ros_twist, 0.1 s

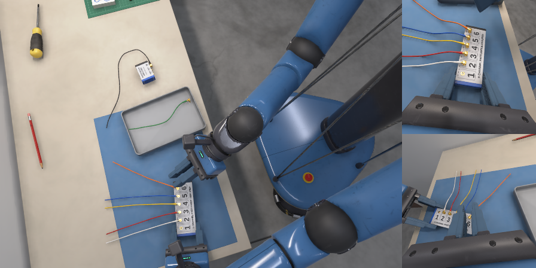R 616 89 85, 78 20 -59, 17 -98 -11, 15. L 632 211 20, -13 -69 -71, -98 19 0, 50. Camera 588 222 840, -8 -29 -96, -96 29 -1

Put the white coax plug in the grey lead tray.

right_twist: {linear: {x: 0.053, y: 0.210, z: 0.001}, angular: {x: -0.26, y: -0.02, z: 0.19}}
right_gripper: {position: 0.015}
left_twist: {linear: {x: 0.000, y: -0.001, z: 0.000}, angular: {x: 0.00, y: 0.00, z: 0.00}}
left_gripper: {position: 0.040}
